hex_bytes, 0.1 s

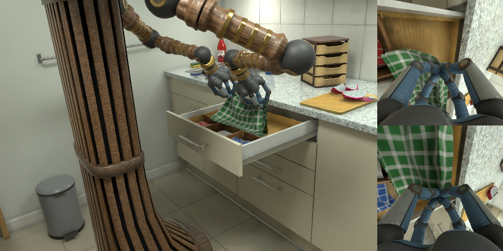R 303 476 1475, 47 83 29, 87 -40 -29, 7, tips 0 -15 174, 13 -2 172, 0 12 172, -14 -2 173. L 181 477 1670, 47 83 30, 12 -39 91, 4, tips 0 14 173, 11 -1 172, 0 -10 171, -7 2 169. Base. Camera 1413, -3 35 93, 100 8 0

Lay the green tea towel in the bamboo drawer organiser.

80B8058487EE806809FFF8008008008008008008008008008008008007FA8098437DF7DF7FBFFF800800800800800800800800800800800800800800800
